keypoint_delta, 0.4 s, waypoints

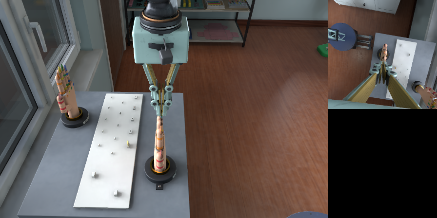R -4 481 537, 1 100 0, -100 1 -1, 1. Base. Camera 1544, 0 67 74, 100 -1 0

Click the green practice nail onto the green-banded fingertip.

R499508500494501500503500500 B500500500
